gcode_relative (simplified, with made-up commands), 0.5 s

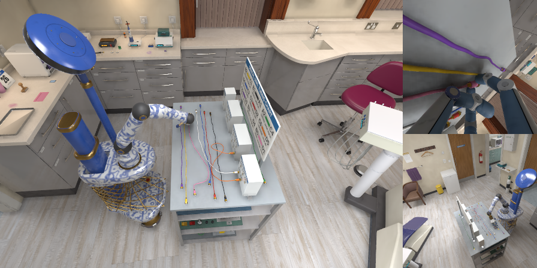R 476 283 906, -5 71 -71, -6 70 71, 27, tips 0 28 102, 14 11 146, -15 11 147. Base. Camera 489 -797 1968, 6 65 -75, 100 -7 2

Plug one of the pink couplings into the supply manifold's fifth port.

G91 G1 X0.0 Y0.0 Z0.0 A0.0 B0.0 C0.0 S5.8
M100 (index) -14.1 -11.1 -6.9
M100 (middle) 14.8 -9.8 -7.9
